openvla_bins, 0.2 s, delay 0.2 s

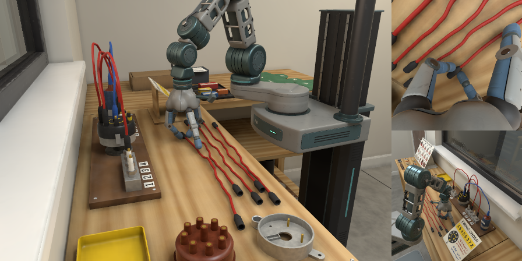R -39 12 1103, 1 92 39, -91 17 -37, 11, tips 0 -16 156, 117 0 144, 0 13 155, -116 0 145. Base. Camera 1283, -2 -93 -36

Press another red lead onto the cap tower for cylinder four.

128 115 124 128 128 128 0 128 130 127 126 128 130 128 127 127 130 128 129 128 128 128
